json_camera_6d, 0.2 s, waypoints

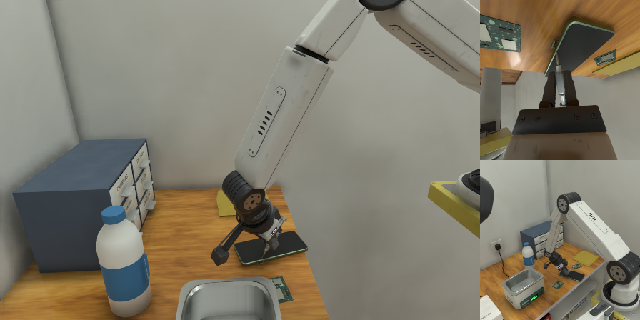R 62 170 635, 30 63 72, -71 -36 61, 13. Camera 1280, -2 -92 -38
{"arm": {"position": [0.062, 0.170, 0.635], "rotation": [-0.638, 0.689, -0.342, -0.710, -0.357, 0.607], "gripper": 0.013}}

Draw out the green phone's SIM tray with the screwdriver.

{"arm": {"position": [0.061, 0.176, 0.637], "rotation": [-0.638, 0.689, -0.343, -0.711, -0.357, 0.606], "gripper": 0.000}}
